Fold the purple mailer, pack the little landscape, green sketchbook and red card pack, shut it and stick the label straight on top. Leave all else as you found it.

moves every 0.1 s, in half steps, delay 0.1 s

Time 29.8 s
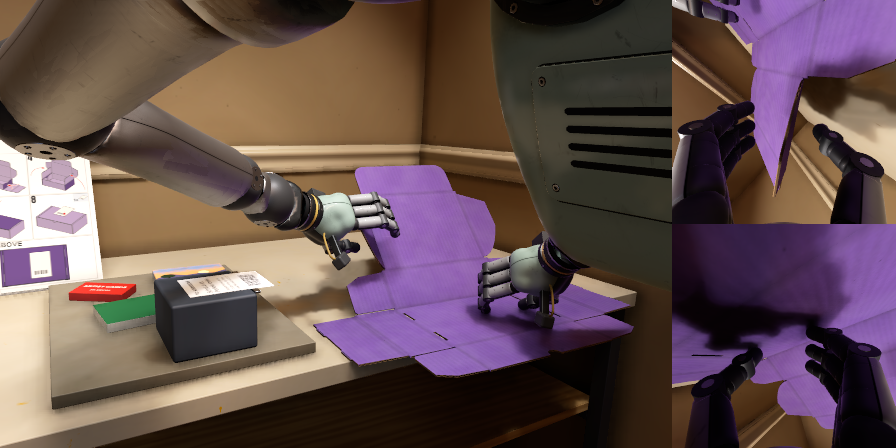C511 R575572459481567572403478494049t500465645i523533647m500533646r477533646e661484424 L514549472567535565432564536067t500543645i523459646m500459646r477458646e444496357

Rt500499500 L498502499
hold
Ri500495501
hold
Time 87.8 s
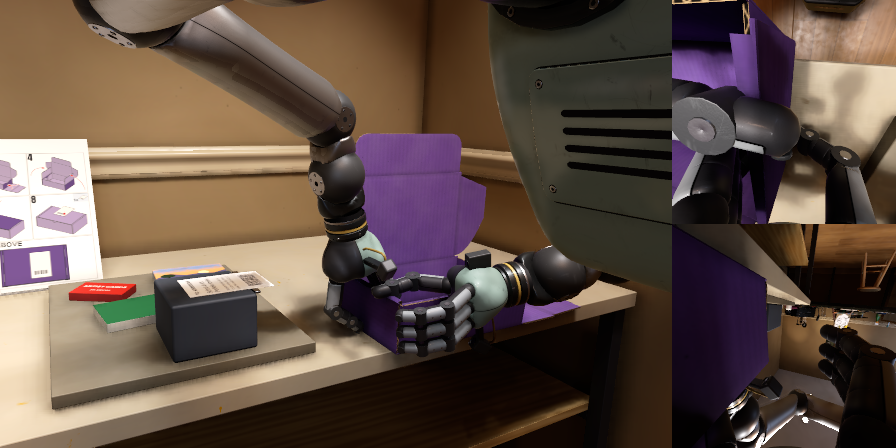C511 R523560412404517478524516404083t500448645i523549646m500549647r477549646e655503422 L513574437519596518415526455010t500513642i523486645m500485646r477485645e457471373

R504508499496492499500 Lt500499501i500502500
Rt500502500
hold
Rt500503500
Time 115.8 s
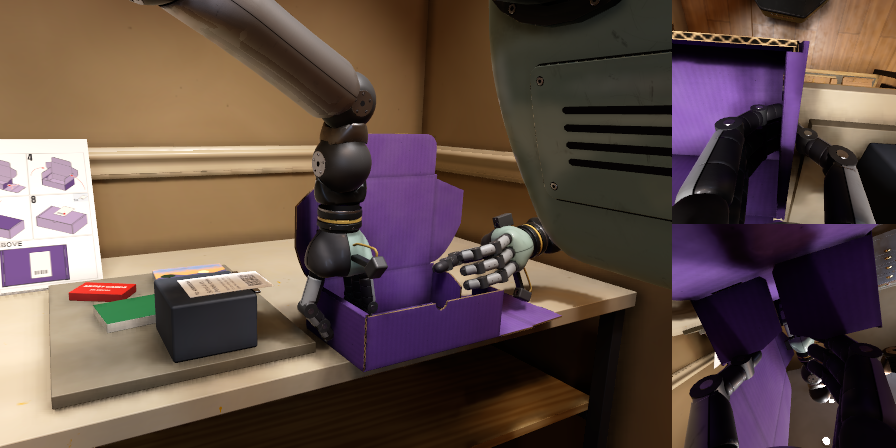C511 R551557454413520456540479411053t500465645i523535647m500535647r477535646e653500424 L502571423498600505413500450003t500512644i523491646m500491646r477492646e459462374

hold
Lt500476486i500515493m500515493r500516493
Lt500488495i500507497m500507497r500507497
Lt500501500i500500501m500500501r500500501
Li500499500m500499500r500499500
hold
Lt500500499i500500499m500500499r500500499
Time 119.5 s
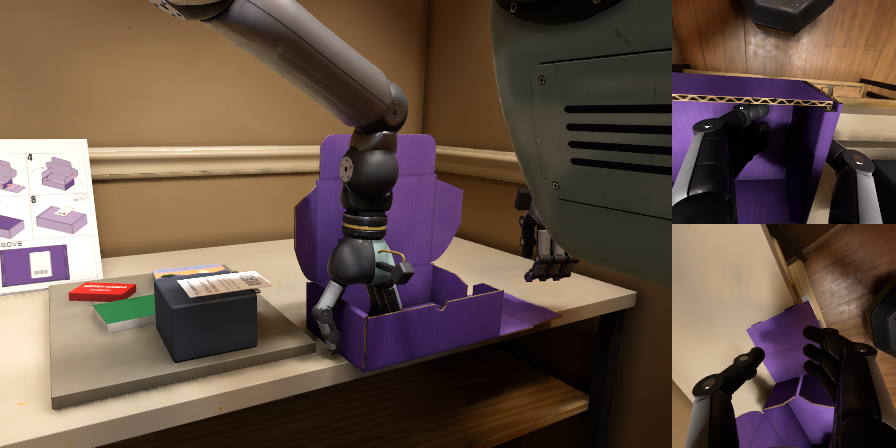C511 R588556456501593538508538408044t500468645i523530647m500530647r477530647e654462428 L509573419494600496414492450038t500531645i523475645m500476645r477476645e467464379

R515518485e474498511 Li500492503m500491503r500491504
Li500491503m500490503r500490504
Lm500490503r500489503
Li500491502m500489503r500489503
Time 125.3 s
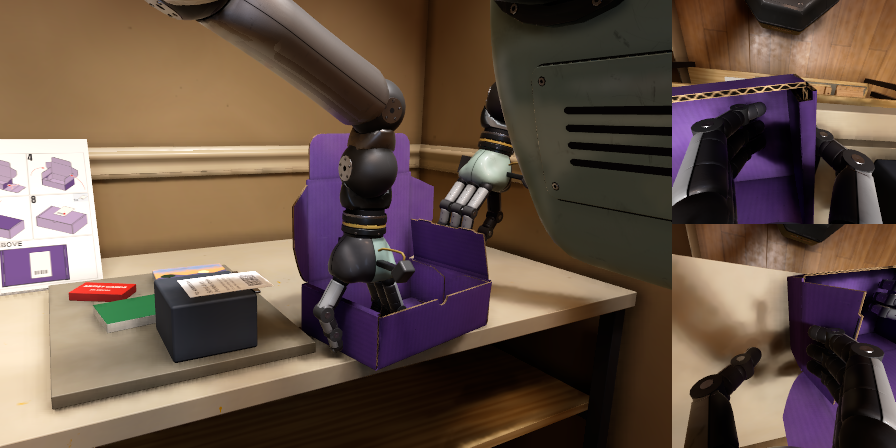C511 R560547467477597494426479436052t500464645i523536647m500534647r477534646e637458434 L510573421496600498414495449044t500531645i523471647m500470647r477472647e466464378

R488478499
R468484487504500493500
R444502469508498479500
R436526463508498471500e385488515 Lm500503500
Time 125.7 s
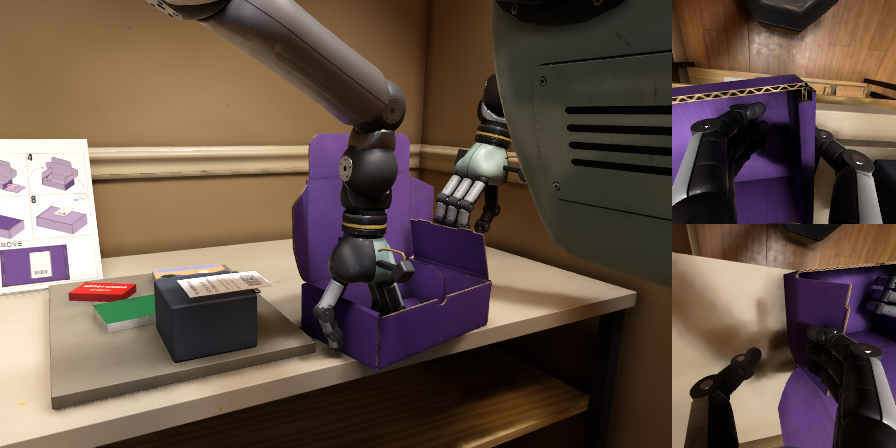C511 R557545466479598495426481436052t500464645i523534647m500534647r477534646e635457435 L510573420495600497414495449036t500531645i523470646m500477647r477471646e466464378

R441546466507498469500e371492509 Lm500499500r500493502
R457558482505500476500e395508503 Lm500497500
R474564497i500503501m500502500e435526502 Li500502501m500496500
R486558504r500501500 L498524487i500503501m500494500r500495503
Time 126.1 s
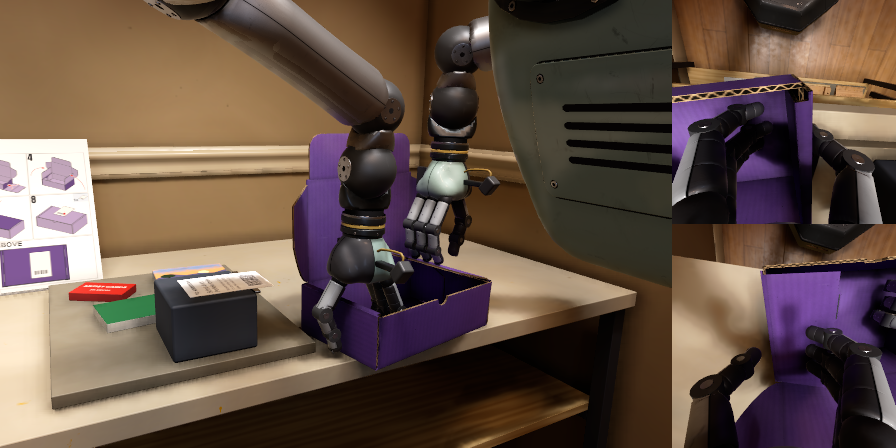C511 R546553460499600500425499434052t500464645i523533646m500533646r477534646e611456437 L509573420496600497414495449034t500531645i523469646m500479646r477469646e466464378

R491548508t500501500i500501500m500500501r500499500 Lm500494500
R495534505i500499500m500499500r500499500 Li500504501m500494500r500496503
R499522504t500508498i500495499m500496499r500496499 Lm500494500
R503516503t500512498i500493499m500493499r500494500
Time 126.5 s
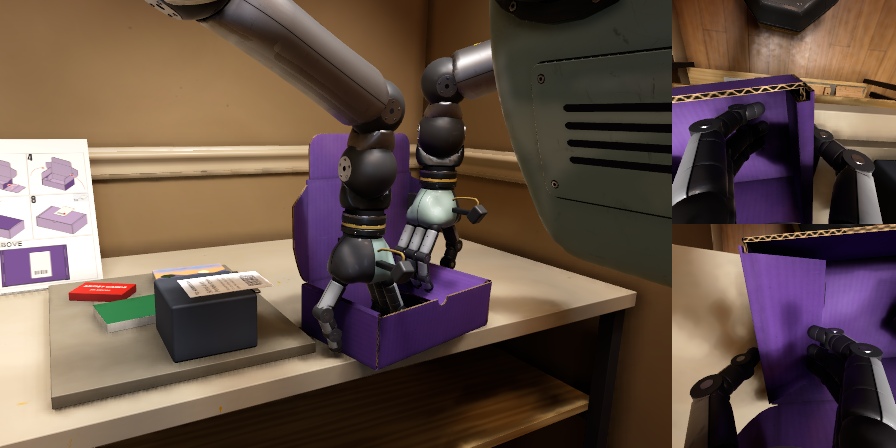C511 R544563461499600500425499434052t500464645i523535647m500534647r477534646e607461437 L509573420495600497414495449039t500531645i523470646m500474646r477470646e466464378

R505512504t500506499i500496500m500497500r500497500 Lm500496501
R505512504t500503500i500496500m500496500r500496500 Li500504501
R503514503t500503500i500496500m500496500r500495500
R503514503m500496500 Lr500496503
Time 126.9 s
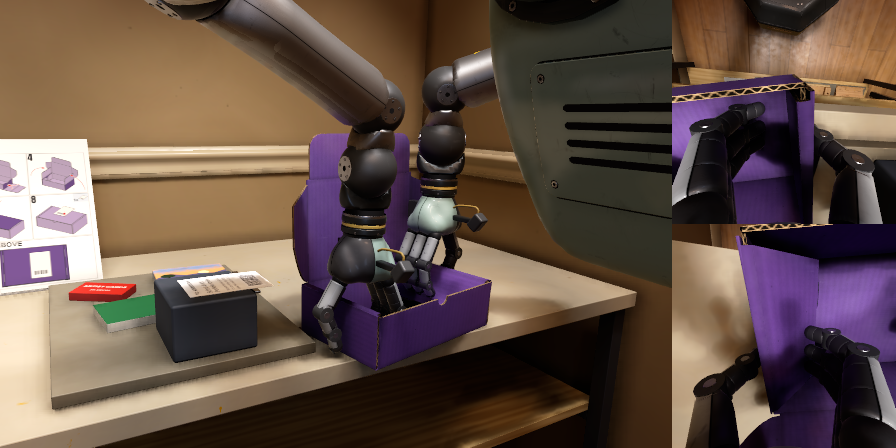C511 R544566462499600500424499434043t500471644i523531647m500531646r477531646e607463437 L510573420495600497414495449043t500531645i523470646m500471646r477470646e467464378

R503514503t500503500i500497500 Li500504501
R505512504t500503500i500497500m500497500r500497500 Lr500496503
R507510504t500503500i500497500m500497500 Li500504501
R507508504t500503500i500497500m500497500r500497500 Lm500498501
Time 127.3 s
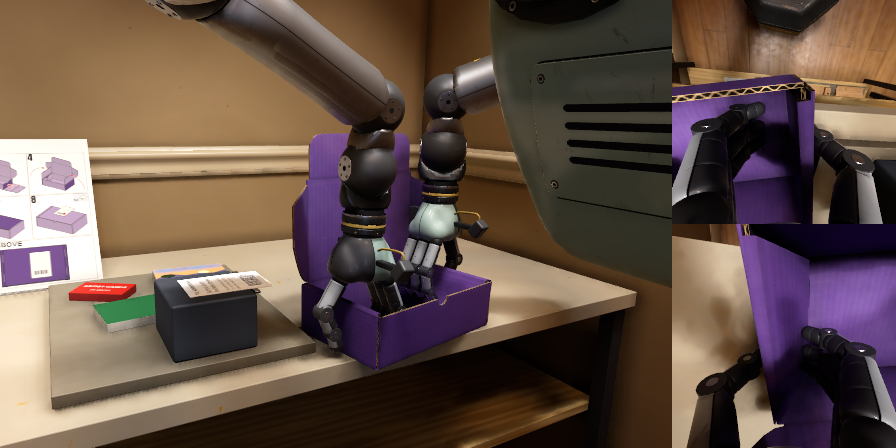C511 R545569463499600500425499434036t500474644i523528646m500528646r477527646e607464438 L510573420496600497414495449043t500531645i523470647m500471646r477471647e467464379

R507508504t500503500i500497500m500497500r500497500
R507508504t500503500i500497500m500497500r500497500
R507506506t500503500i500497500m500497500r500497500
R505502504t500504499i500496499m500496499r500496499 Li500504500
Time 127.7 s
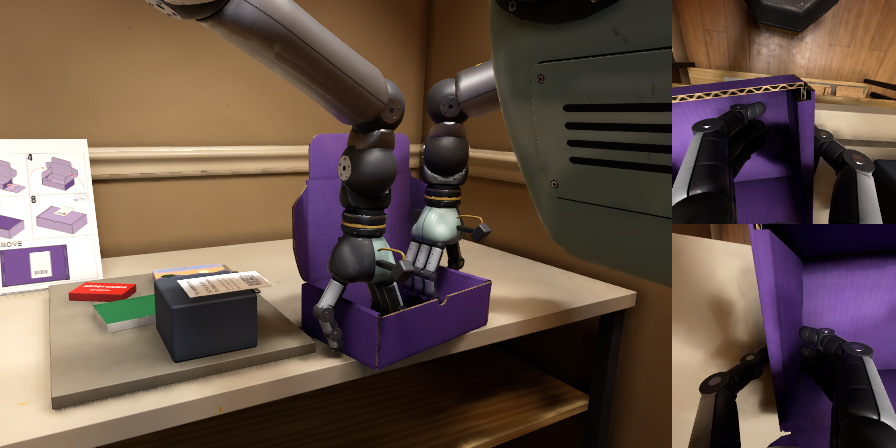C511 R547570464499600500425499434030t500477644i523525646m500525646r477525646e608465438 L510573420496600497414495449043t500531645i523471647m500470647r477471647e466464379

R505502504501500498500
R503500503t500504499i500495499m500495499r500495499 Lm500499500
Ri500495499m500495499
Rt500504499i500494499m500495499r500495499
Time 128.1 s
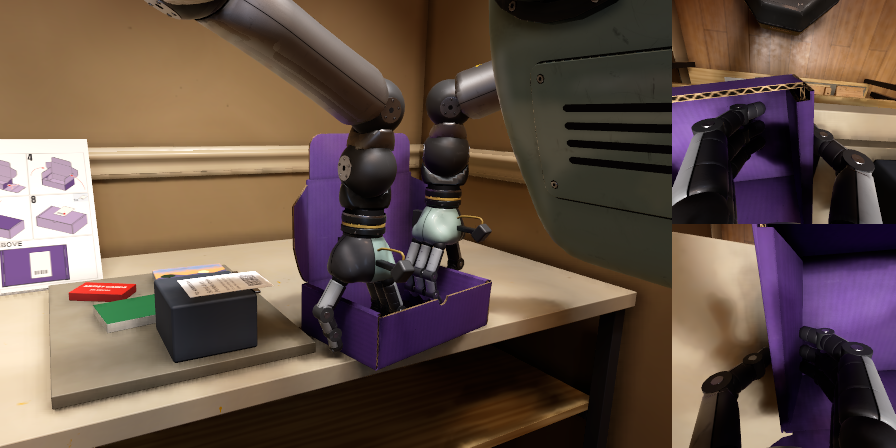C511 R547570464499600500425499434027t500480643i523525646m500525646r477525646e607465438 L510573420496600497414495449043t500531645i523470647m500470647r477471647e466464378

R505498504t500505499i500493499m500493499r500493499 Li500505500m500500501r500496502
Rt500505499i500492499m500492499r500493499
R503496503t500506499i500492499m500492499r500492499
Rt500506498i500491498m500491498r500491498
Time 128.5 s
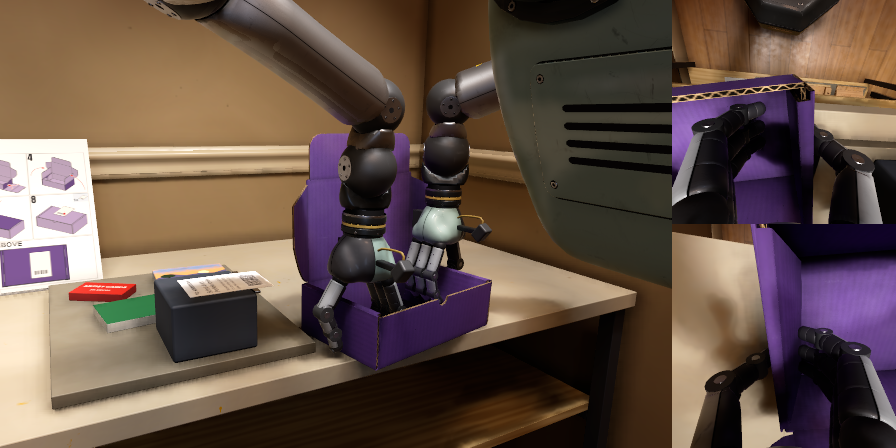C511 R547570464500600500425499434021t500484643i523524647m500523647r477523646e608465438 L510573420496600498414495449043t500531645i523471647m500470647r477471647e466464378

hold
Rt500507497 Li500503499
Rt500508496i500490497m500491497r500491497 Lm500501500
Rt500509496m500490497r500490497
Li500498500
R503496503t500510496i500489497m500490497r500490497 Li500497500r500497502
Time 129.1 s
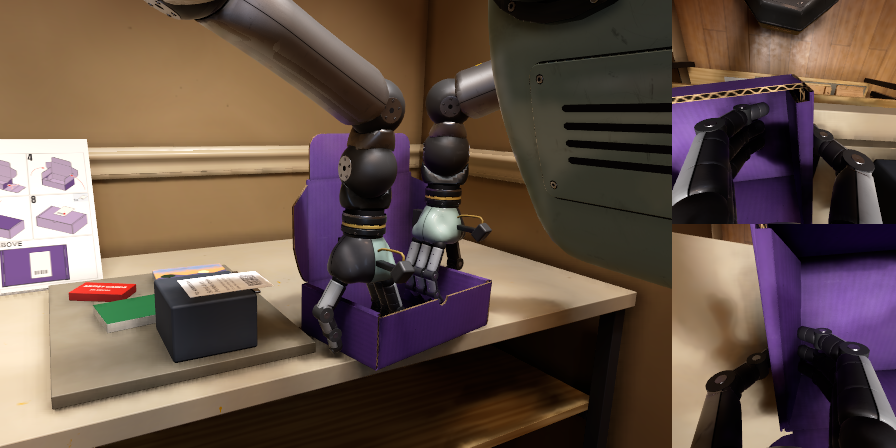C511 R547570464500600500425499434020t500485643i523523647m500523646r477522646e608465438 L510573420495600498414495449044t500531645i523475646m500470646r477470647e466464378

R503494503t500511495m500489497r500489497
Li500498500
R503492503t500514494i500487496m500487496r500487496 Lm500502501
hold
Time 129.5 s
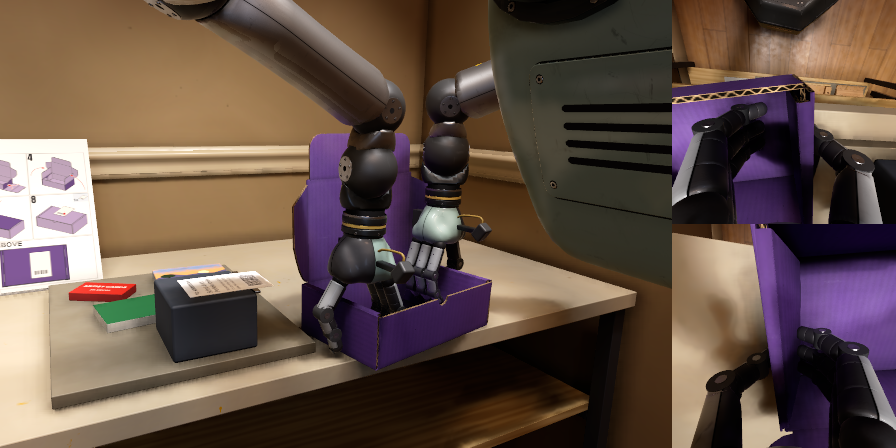C511 R547570464500600499425499434020t500485643i523522647m500522646r477522646e608465438 L510573420495600498414495449043t500531645i523472646m500470646r477470646e466464378

Rt500515493i500486496m500486496r500487496 Li500499501
Rt500516492i500486496r500487496 Lm500502501
Rt500516492m500488496 Li500498501
Rt500517492i500488496m500488497r500489497 Lm500502501
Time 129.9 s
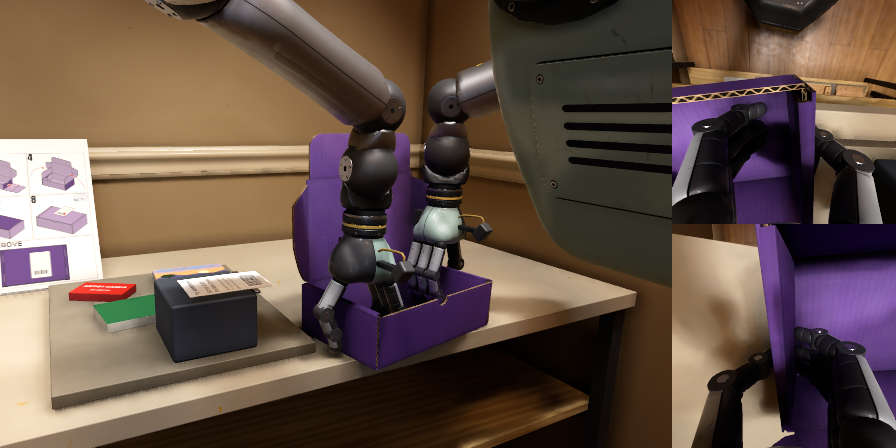C511 R547570464500600500425500434013t500487642i523518646m500518646r477517645e608465438 L510573420495600498414495449043t500531645i523472646m500470646r477471646e467464379

Rt500517492i500489496m500489497r500489497
Rt500517492i500489497m500490497r500490497 Lm500502501
Rt500517491m500490497r500491497 Li500497501
R497498497t500518491i500490497r500490497 Lm500502501
R497508497t500520489i500489496m500489496r500489496 Li500496501r500496503
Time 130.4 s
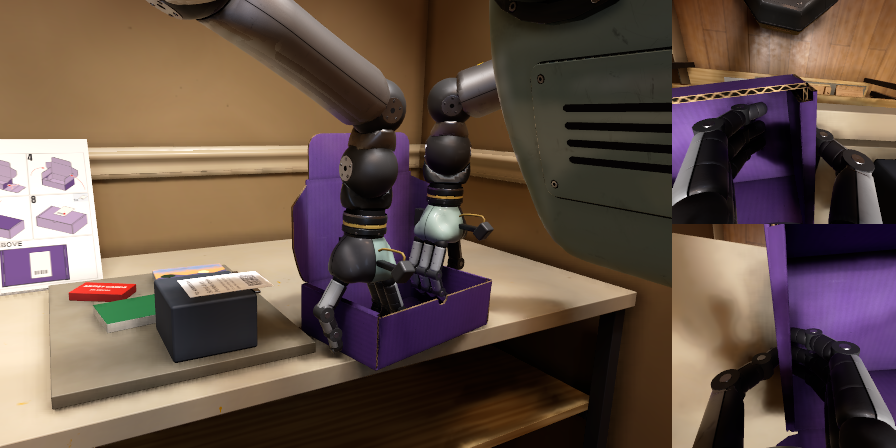C511 R548570465500600500424500434004t500491642i523513645m500513645r477512645e608465438 L510573420495600498414495449043t500531645i523472646m500471646r477471646e467464379

R499518498r500489496
R499526498t500521488i500488496m500488496r500488496
R499532498 Lm500503501
Rt500522488i500486495m500486495r500486495
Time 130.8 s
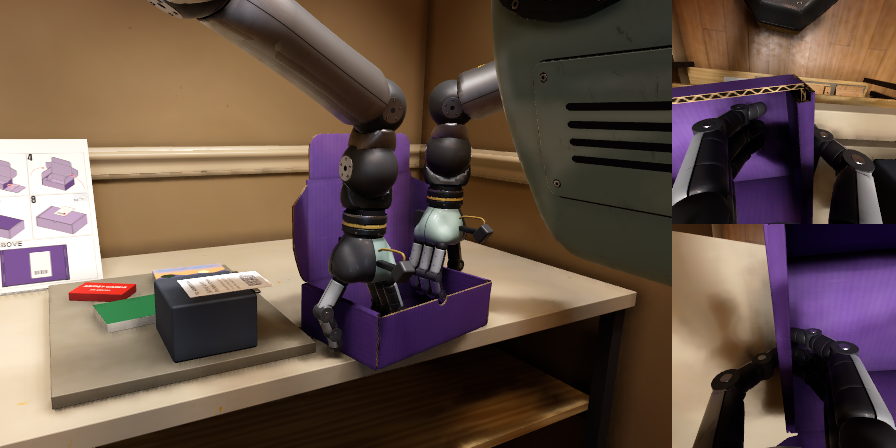C511 R548571465499600500424500434003t500491641i523512645m500512645r477512645e608466438 L510573420495600498414495449043t500531645i523472647m500470647r477471647e467464379

Li500496500r500497502
hold
hold
L495514488493494504500t500497500i500503500m500505500r500503500
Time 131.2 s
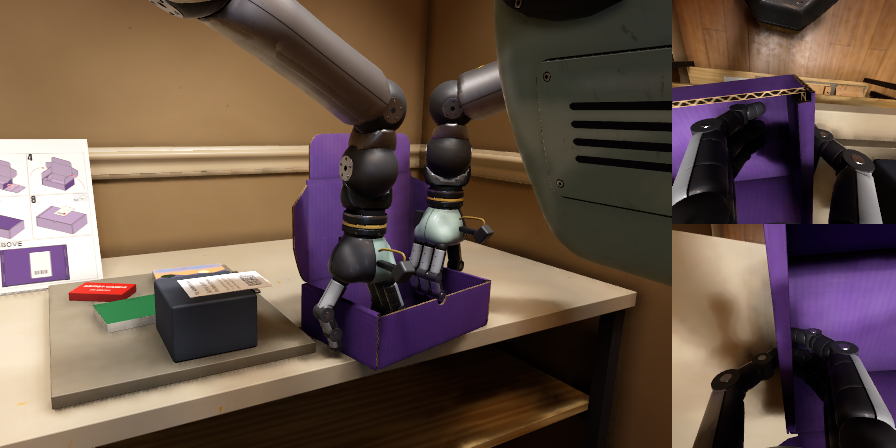C511 R548571465499600500425500434003t500491641i523512645m500512645r477512645e608466438 L510573420495600498414495449043t500531645i523470647m500470647r477471647e467464379

L496502491493486504500t500495500i500505500m500506500r500506500
L497490497495484503500r500506499
L497482503498484501500t500495500i500505500m500505499r500506499
L492484506504488499500t500495500i500505500m500506500r500506500
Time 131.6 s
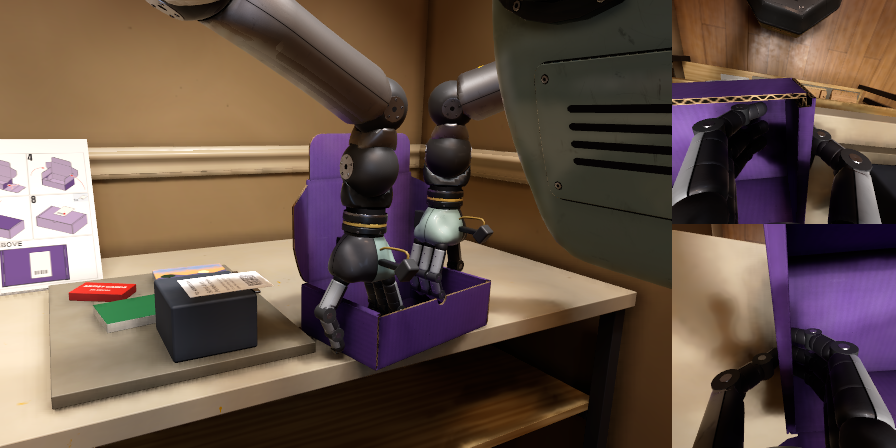C511 R548571465499600500425500434003t500491641i523512645m500512645r477512645e608466438 L509572419494600496419493442035t500528645i523473647m500475647r477474647e467464379

L486492506509492498500t500495500i500505500
L481496507511492497500t500495500i500505500m500505500r500505500
L481498507511492497500t500495500i500505500m500506500r500505500
L486500506t500495500i500505500m500506500r500506500
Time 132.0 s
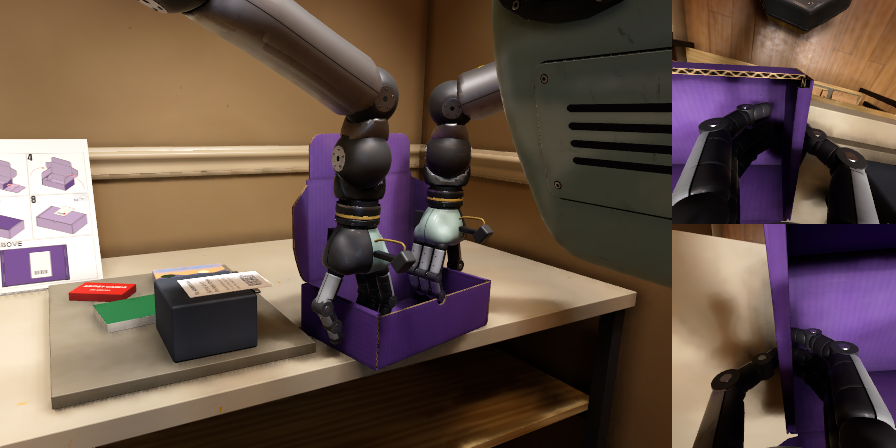C511 R548571465499600500425500434003t500491641i523512645m500512645r477512645e608466438 L507569421496600501424498436024t500522645i523478647m500481647r477480647e462463376

L488502507t500495500i500505500m500505500r500505500
L488502507t500495500i500505500m500506500r500505500
L490502505t500495500i500505500m500506500r500506500
Lt500495500i500505500m500506500r500505500
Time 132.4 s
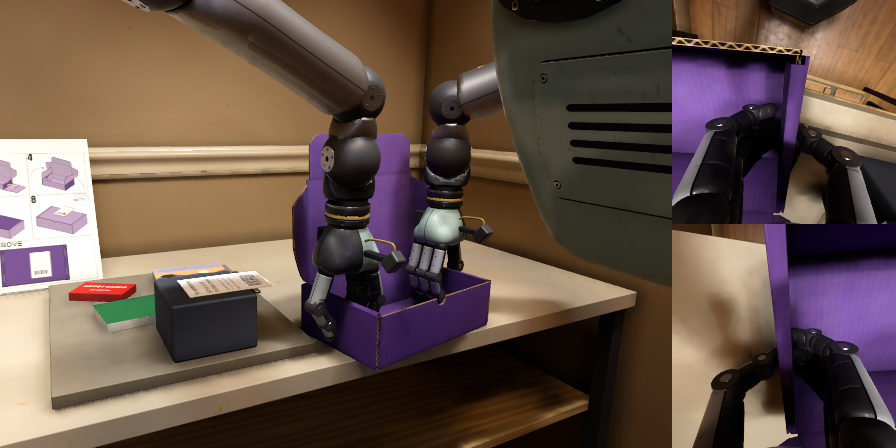C511 R548571465499600500425500434003t500491641i523512645m500512645r477512645e608466438 L504569422496600504425500434012t500517645i523484647m500487647r477485647e460463375

Lt500495500i500505500m500501500r500506500
R499522496 Lt500501500i500505500r500503500
R499516498 Lt500501500i500505500m500500499r500501499
R501508498 Lt500499500i500501500m500502499r500502499
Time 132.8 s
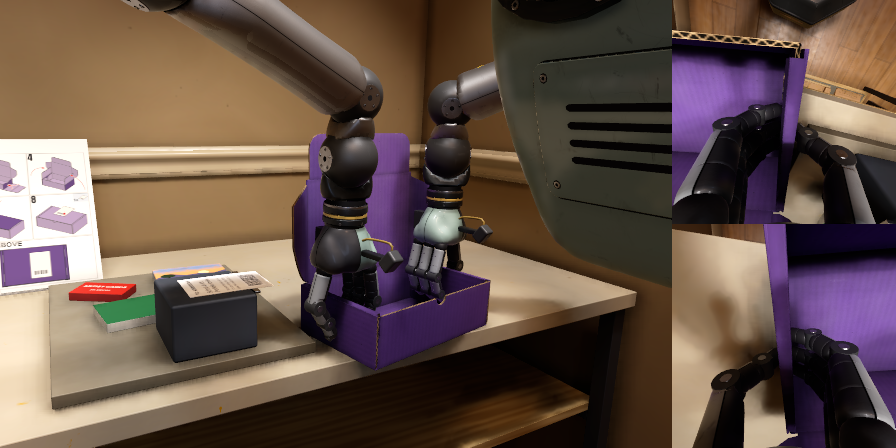C511 R548571465499600500425500434003t500491641i523512645m500512645r477512645e608466438 L504569423496600504425500434007t500514645i523489647m500489647r477490648e460463374

R501502496 L496500499t500486495i500505498m500508497r500508497
R507502491501506498500 L496500499500504500500t500475488i500510495m500514495r500513495
R513502483501510498500 L499500498500510500500t500468481i500516492m500518492r500518492e502492501
R522504475501514498500 L499498498500514500500t500470481
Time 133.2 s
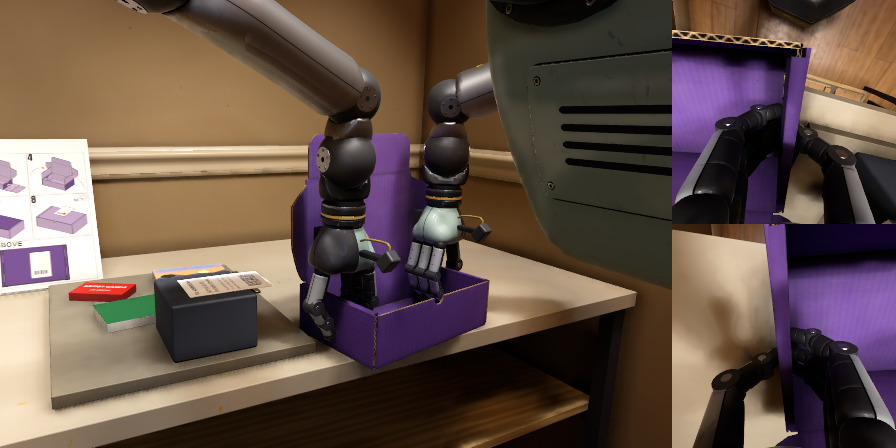C511 R547570465500600500424500436003t500491642i523512646m500512646r477512646e608466438 L503570423496600504424500435004t500513645i523491647m500491647r477491647e460463374

R525504470500516500500e525500501 L500498500500516500500
R523504469500518500500 L498500501500518500500
R520504473501516498500 L498500501500516500500
R517504476499512498500 L500498500500512500500
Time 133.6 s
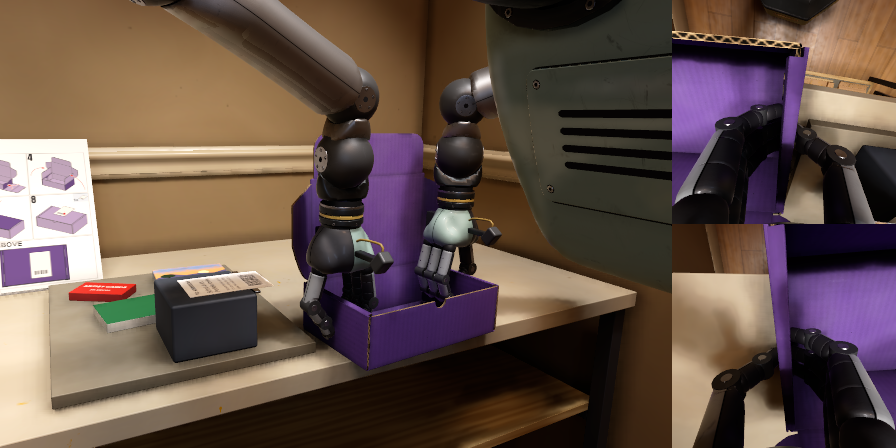C511 R552570460499600500417499445003t500491642i523512646m500512646r477512646e615465438 L503570423497600504417500445003t500512644i523491646m500491647r477491647e460462374

R514504481499510498500 L500498500500508500500
R508504488 L501500498500504500500
R504504493500502500500 L501500498
hold
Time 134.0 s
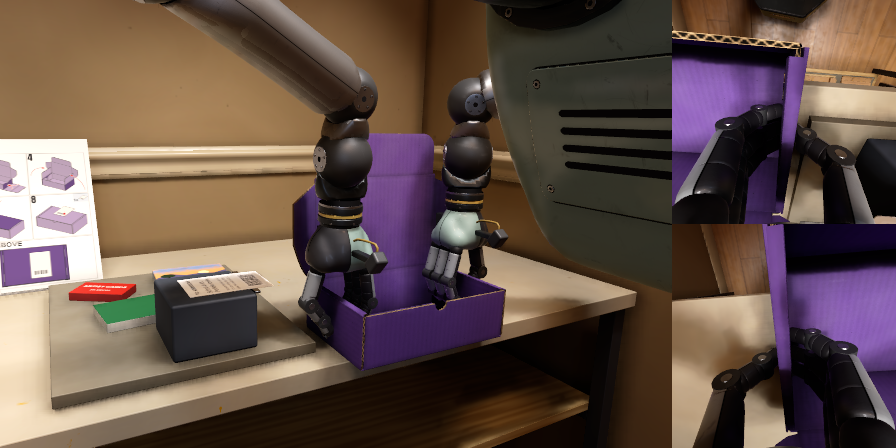C511 R554570457500600500413500451003t500491642i523512646m500512646r477512646e617465438 L502570424497600504413500451003t500512644i523491646m500491647r477491647e460461374

hold
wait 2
L501498496
Lt500471482m500518491
hold
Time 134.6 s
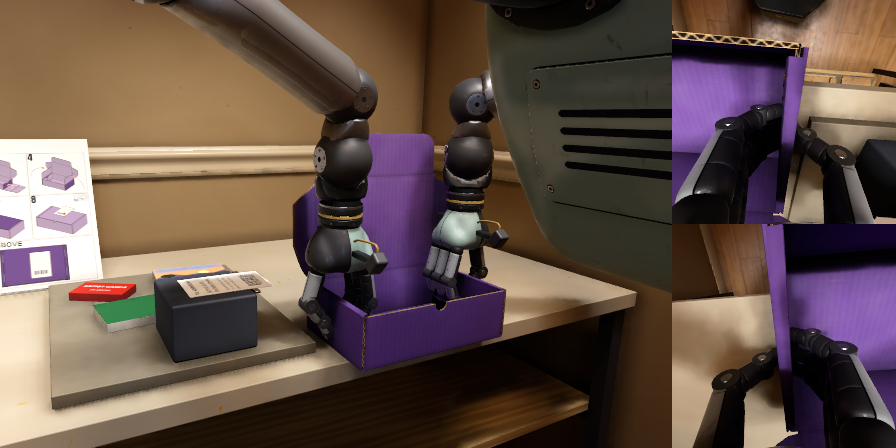C511 R554570457499600500413499451003t500491642i523512646m500512646r477512646e618466438 L503570423497600504413500451003t500512644i523491646m500491647r477491647e460461374

hold
B503500501
B510500501
B521501500
L498502501500500500500 B532501500
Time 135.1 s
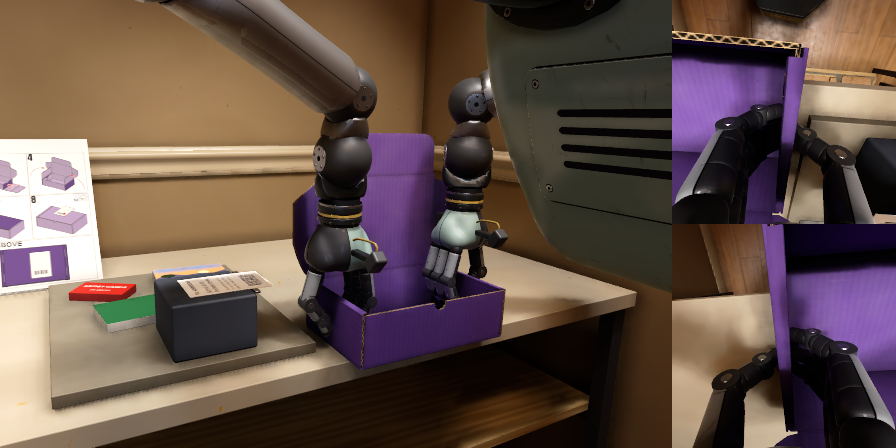C511 R553570457499600500413499451003t500491642i523512646m500512646r477512646e617466440 L502569424497600505413500450003t500512644i523491646m500491646r477491647e459461375

B541501500
B545501500
B546501500
B545501500
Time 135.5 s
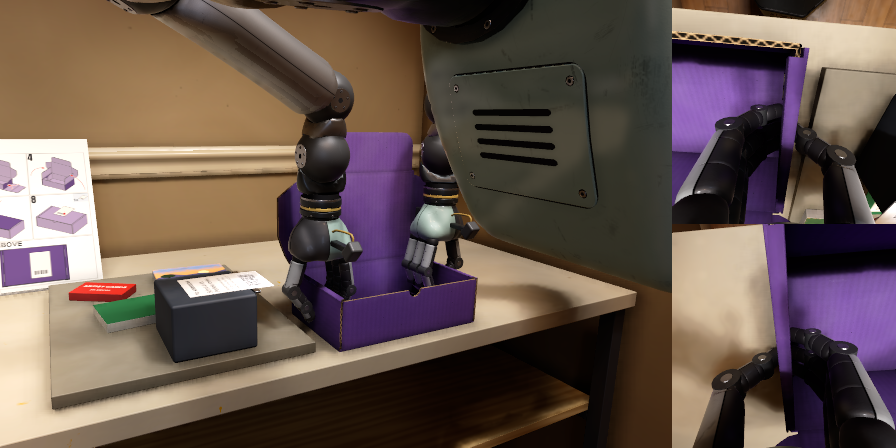C511 R546570473499600500413499451003t500491642i523512646m500512646r477512646e609466454 L494570440497600505413500451003t500512644i523491646m500491646r477491647e452461390

B541501500
B534501500
B525501500
B515501500
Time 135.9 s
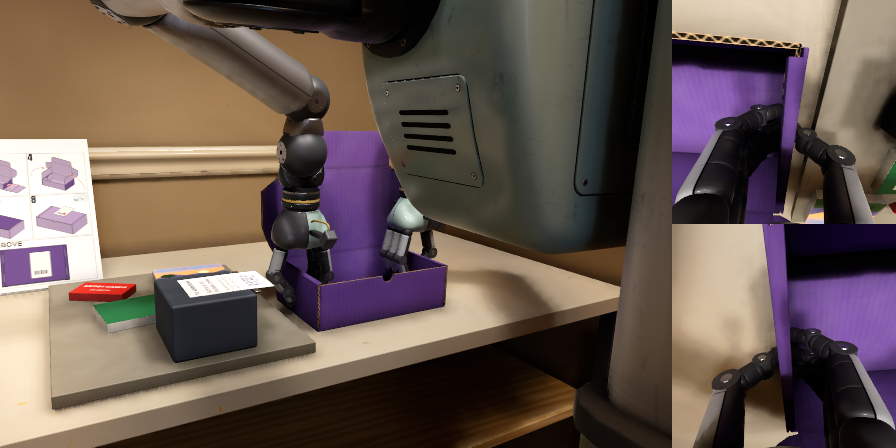C511 R538570489499600500413499451003t500491642i523512646m500512646r477512646e602465470 L486570456497600505413500451003t500512644i523491646m500491646r477491647e444461406

hold
hold
hold
hold
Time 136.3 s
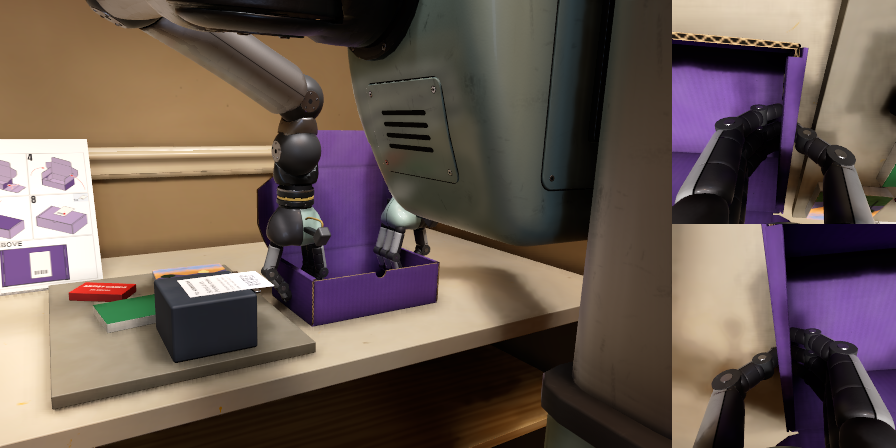C511 R536570492499600500413499451003t500491642i523512646m500512646r477512646e600466474 L485569459497600505413500451003t500512644i523491646m500491646r477491647e442461409

hold
hold
hold
hold
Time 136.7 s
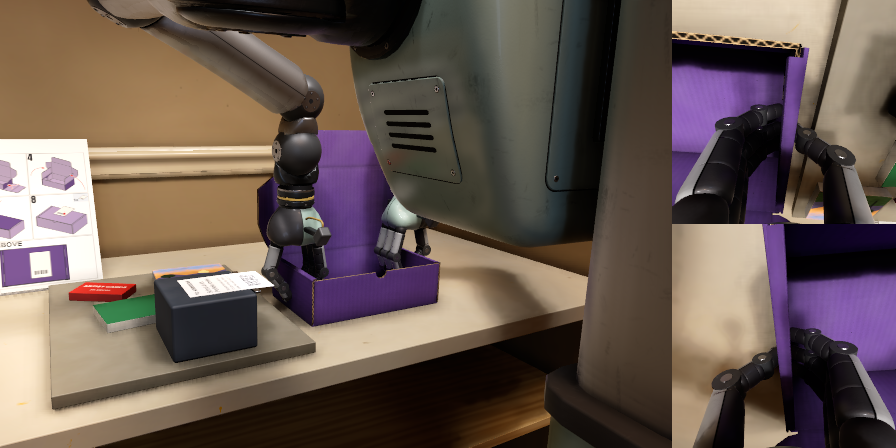C511 R536570492499600500413499451003t500491642i523512646m500512646r477512646e600466474 L485570459497600505413500451003t500512644i523491646m500491646r477491647e442461409

R501498498500500500500
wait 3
Rt500522487m500487494 Lt500472484r500516493
Rt500511495i500493498m500493498r500493498 Lt500486493i500507497m500509496r500508497
Rt500499500i500500501m500500501r500500501 Lt500501500i500500501m500501500r500501500
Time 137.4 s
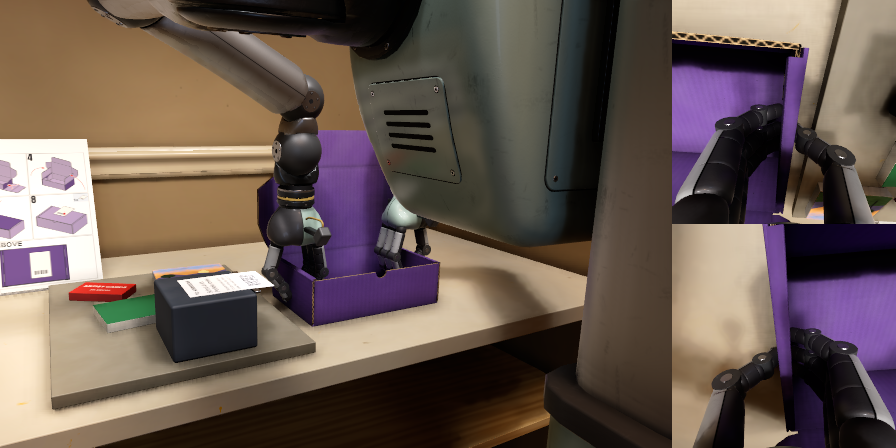C511 R536570492499600500413499451003t500491642i523512646m500512646r477512646e600466474 L485570459497600505413500451003t500512644i523491646m500491646r477491647e442461409

Ri500501500m500501500r500501500 Li500499500m500499500r500499500
hold
Rt500500499i500501499m500501499r500501499 Lt500500499i500499499m500499499r500499499
R501500498t500499500i500501500m500502500r500501500 Li500498499m500499499r500499499
Rt500494500i500506500m500506500r500506500 Lt500505500i500494500m500494500r500494500
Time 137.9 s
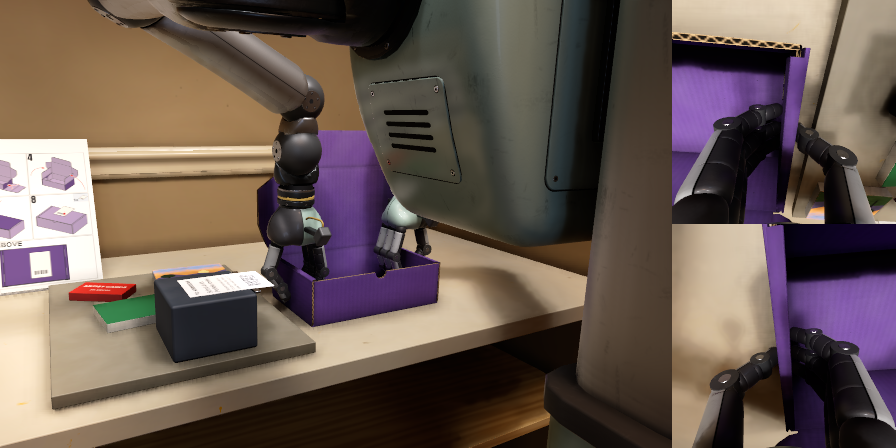C511 R536570492499600500413499451007t500489642i523514646m500514646r477514646e600466474 L485570459497600505413500450008t500515645i523489647m500489647r477489647e442461409

Rt500490502i500506500m500506500r500507500 Lt500510500i500491500m500490500r500489500
Rt500490502 Li500491500r500491500
Rt500493502i500503500 Lt500505500i500494500
Lt500501500
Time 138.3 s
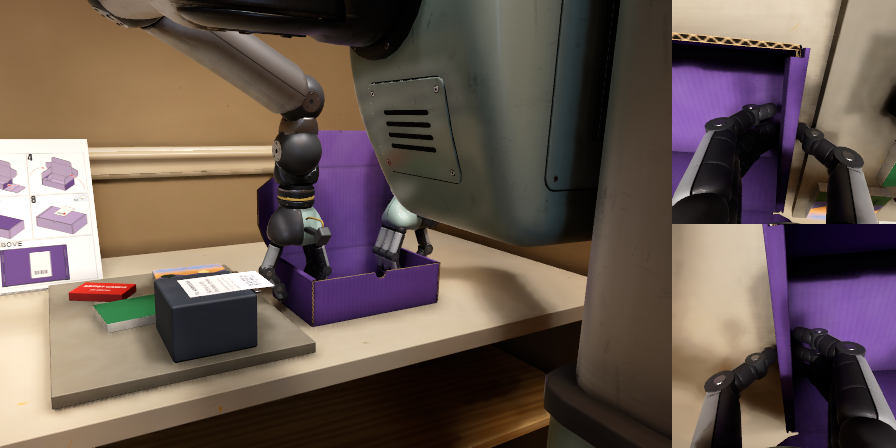C511 R536570492499600500413499451020t500481643i523519646m500519646r477520646e600466474 L485570459497600505413500450022t500522645i523482646m500482646r477481647e442461409

Rt500498501m500502501r500501501 Lm500498500r500499500
R500486492t500495501i500505501m500505501r500504501 L503488490t500503500i500496500m500495500r500496500
R502468484i500504500 L506470481t500507500i500492500m500492500r500492500
R505438483489508503500r500503500 L505438474498500499500t500510500i500489500m500490500r500489500
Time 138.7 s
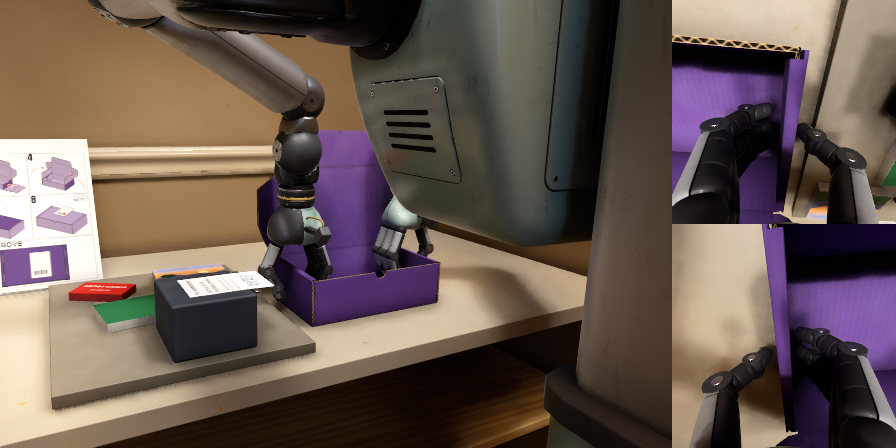C511 R536569491499600500413499451026t500477645i523521646m500522647r477522647e601465474 L485569458497600505413500450028t500523645i523478646m500478646r477478647e442461409

R510410486471524508500e524468495 L501404473496502499500t500512500i500488500m500489500r500488500
R526396497457534511500i500501500e538454490 L471402469495500496500t500513500i500488500m500488500r500488500
R548404506452536513500e546454486 L430430461493498496500t500513500i500488500m500488500r500488500
R570418516452534513500e552468486 L406458465495510496500t500513500i500488500m500488500r500488500
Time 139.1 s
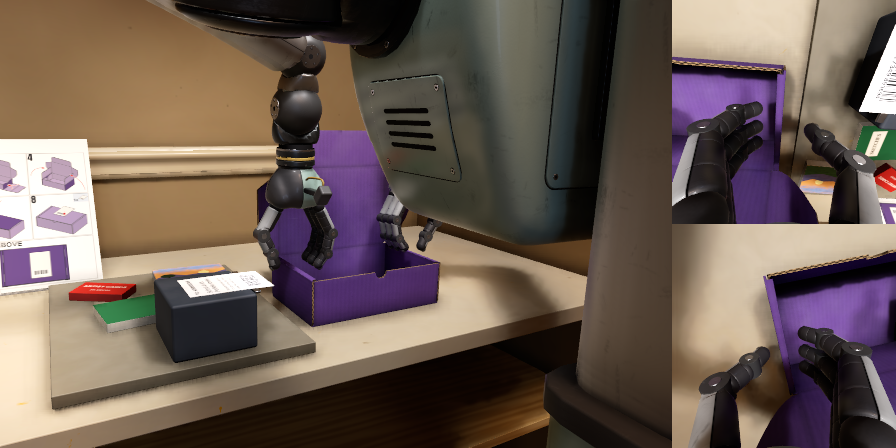C511 R539553489493598482407487465033t500474645i523525646m500525647r477525647e608458472 L484552453498600503413500451051t500535645i523466646m500466646r477466647e437451403

R586438520457530511500e546476486 L410480474496534499500t500513500i500488500m500488500r500488500
R572460518471522508500e528480489 L416492487498554499500t500513500i500488500m500488500r500488500
R533482507487510502500 L419496500500560500500t500513500i500488500m500488500r500488500
L422496511500562500500t500513500i500488500m500488500r500488500
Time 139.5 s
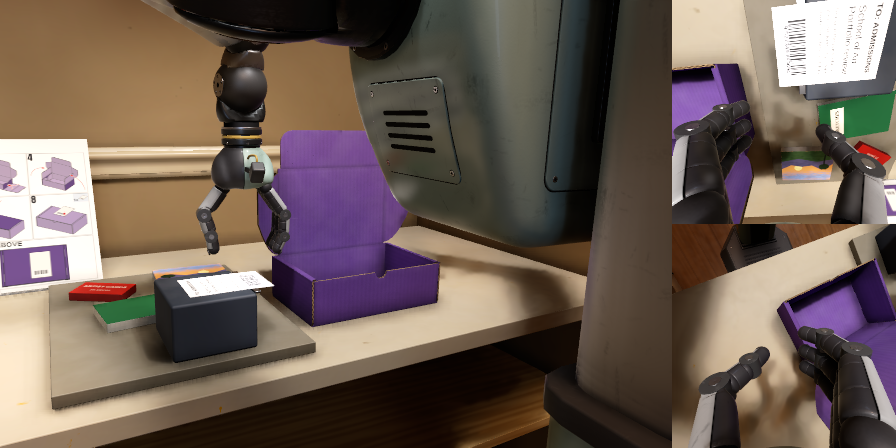C511 R555539492478588458404472492033t500474645i523525646m500525647r477525647e619451469 L465546447501600500404501472079t500549645i523452647m500452647r477452647e426446390

L431496522500564500500t500513500i500488500m500488500r500488500e503486497
R499498498500500500500 L448490537502564501500t500513500i500488500m500488500r500488500
L465482550501564502500t500511500i500491500m500491500
L477484560499564502500
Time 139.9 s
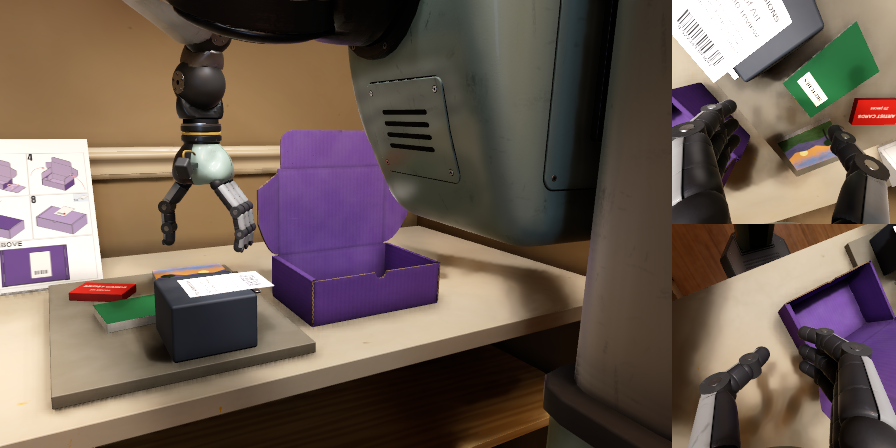C511 R555538492478587456404472494033t500474645i523525646m500525647r477525647e619451469 L450545452501600500402501519108t500563645i523437647m500437647r477437647e425443388

R502500499 L477490564500564500500e537510546
L476500564502564501500t500501500
L472506563502564501500e542522549
L474510563502564501500e545534552
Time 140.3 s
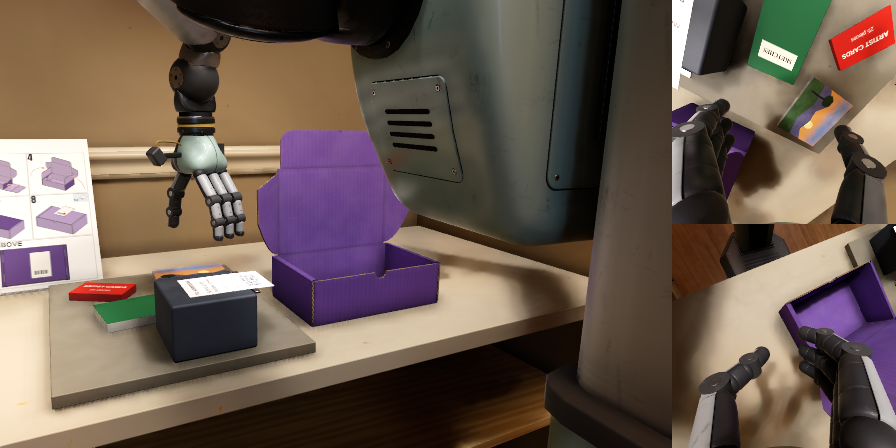C511 R556539492478587456404472494033t500474645i523525646m500525647r477525647e619451469 L444543466500600499421501562120t500570645i523432647m500432647r477432647e433444397

L474518563502562501500e550548558
L480516546502546501500e543538546
L492506521502522501500
hold
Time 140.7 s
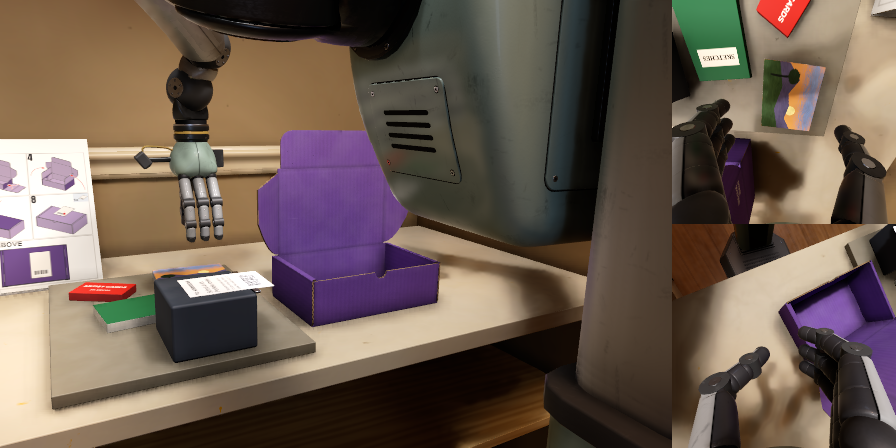C511 R555539493478587456404472494033t500474645i523525646m500525647r477525647e619451469 L439546479501600499454501589121t500570645i523432647m500432647r477432647e442451407

hold
hold
hold
hold
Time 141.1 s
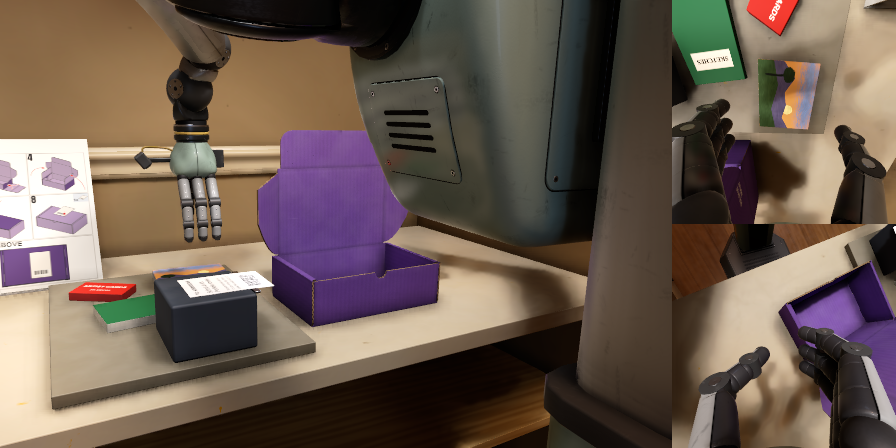C511 R555538492478587456404472494033t500474645i523525646m500525647r477525647e619451469 L439546480500600500456500590121t500570645i523432647m500432647r477432647e442451407

R503498497
R503498497
hold
hold
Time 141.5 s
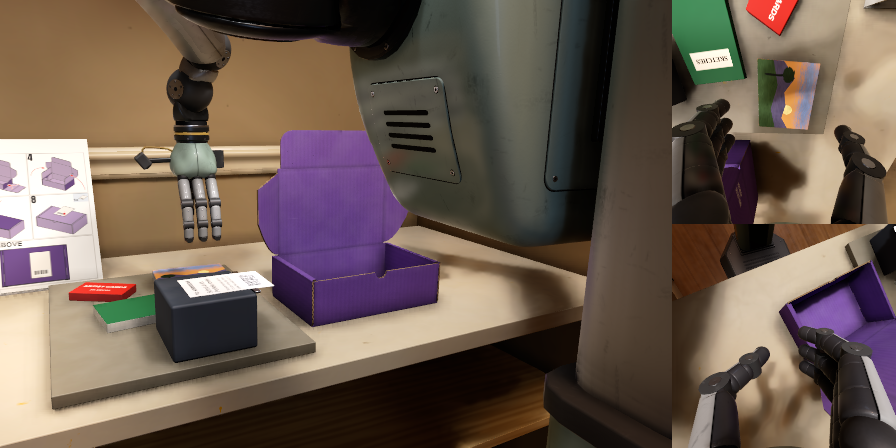C511 R556539492478587456404472494033t500474645i523525646m500525647r477525647e619451468 L439546480500600500456500590121t500570645i523432647m500432647r477432647e442451407

L501504498
L501532498
L501560498e504552516
L502572501e504562516
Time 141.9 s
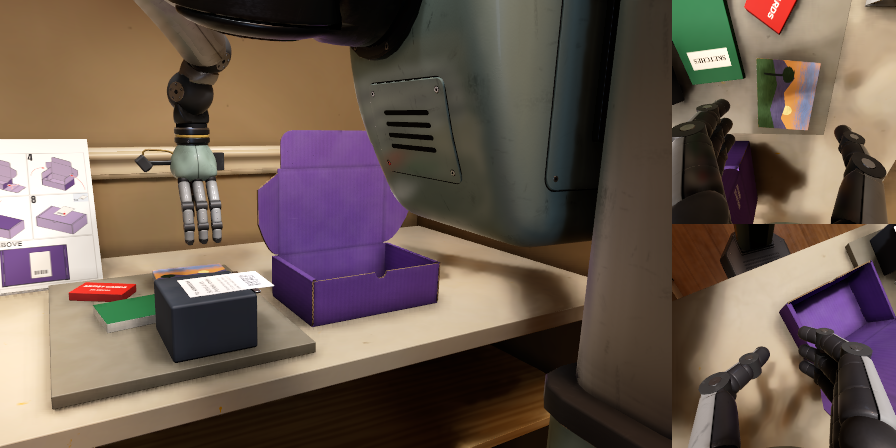C511 R556539492478587456404472494033t500474645i523525646m500525647r477525647e619451469 L439549480500600500456500590121t500570645i523432647m500432647r477432647e442452408

L502570501e508556515
L501554498e509542513
L501540496
L501532496
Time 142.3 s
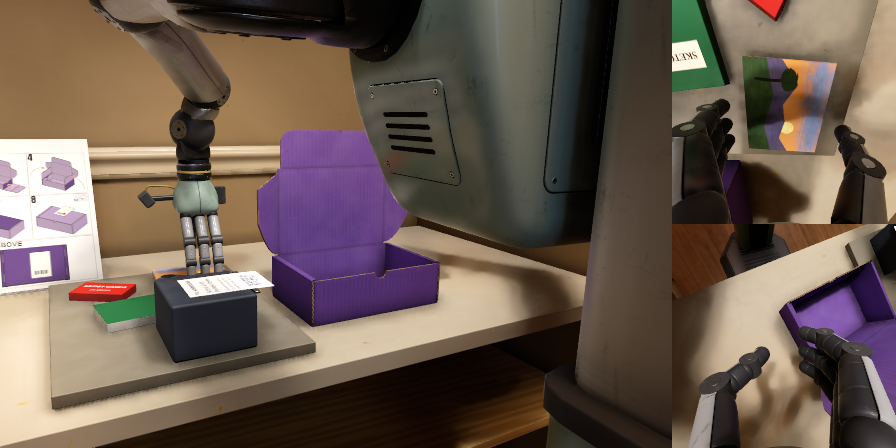C511 R556539493478587456404472494033t500474645i523525646m500525647r477525647e619451469 L439564481500600500456500590121t500570645i523432647m500432647r477432647e443463410

R501500496 L501530496
L501516498
hold
L499502496
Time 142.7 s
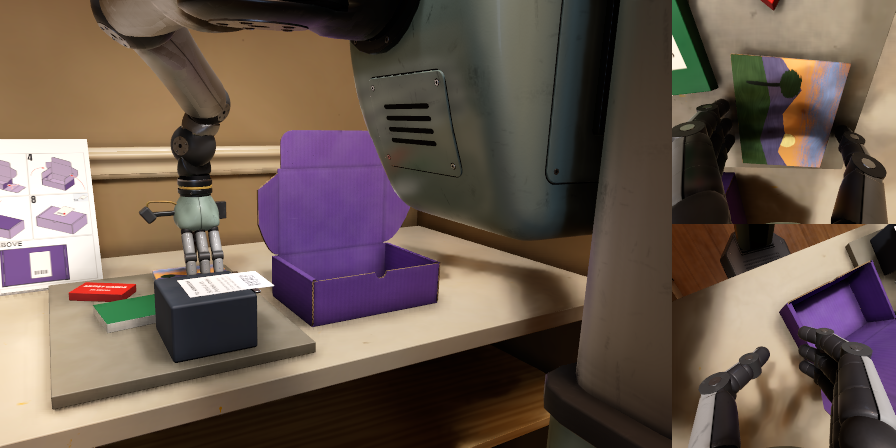C511 R556539492478587456404472494033t500474645i523525646m500525647r477525647e619451469 L439570481500600500456500590121t500570645i523432647m500432647r477432647e444467411

Lt500498500i500502500m500501500r500501500
Lt500495500i500505500m500505500r500504500
Lt500491500i500508500m500508500r500508500
Lt500488500i500511500m500511500r500511500
Lt500489500i500513500m500512500r500512500
Lt500490500i500511500m500511500r500511500
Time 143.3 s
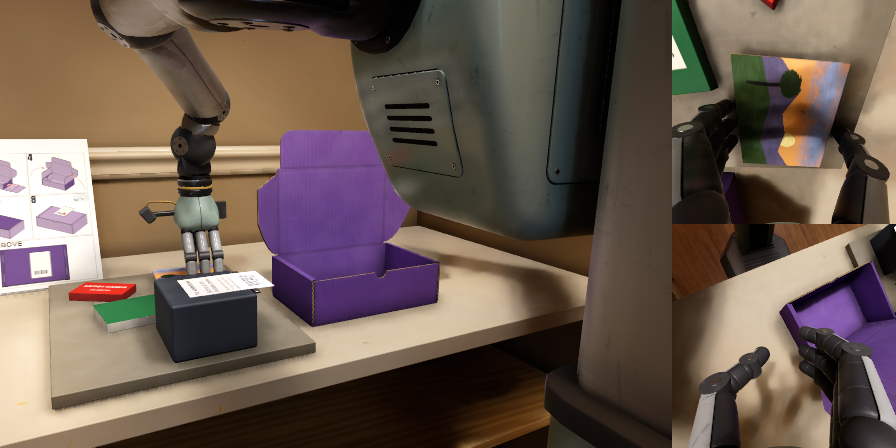C511 R556539492478587456404472494033t500474645i523525646m500525647r477525647e619451469 L439570481500600500456500590111t500566645i523438646m500438647r477438647e444467411

Lt500492500i500506500m500506500r500506500
Lt500497501i500500501m500506501r500506501
Lt500498502i500505501m500504501r500504501
Lt500491503i500508501m500507501r500507501
